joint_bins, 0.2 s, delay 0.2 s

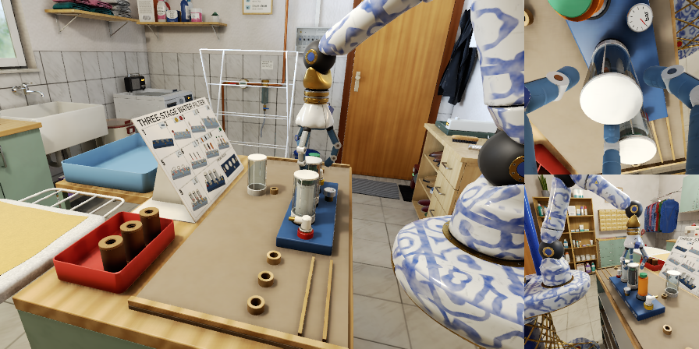R joints 7 15 -16 112 5 55 -158, 433 -139 163, -1 0 -100, -68 73 1, 68, tips 0 -42 147, 36 21 147, -36 21 147. Torso joints 557. Base. Camera 349 614 422, 26 -89 -37, -96 -28 2

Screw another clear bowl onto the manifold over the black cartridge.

128 128 128 128 128 128 128 71 128 136 125 118 122 124 138 122 124 128 128 128 128
